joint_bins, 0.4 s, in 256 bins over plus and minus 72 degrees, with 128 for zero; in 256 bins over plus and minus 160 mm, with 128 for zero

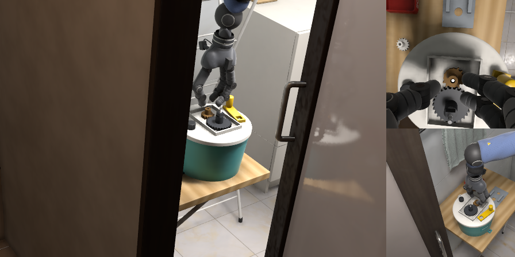R joints 120 42 -127 104 -70 12 -42, 787 -322 212, 7 -5 -100, -98 -18 -6, 28, tips 0 -26 176, 15 25 177, -15 25 177. Torso joints 636. Base. Camera 1647 1129 1083, -42 -75 -50, -89 44 10

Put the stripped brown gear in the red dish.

124 128 127 123 130 133 124 44 128 125 129 128 130 129 128 130 129 128 128 128 128
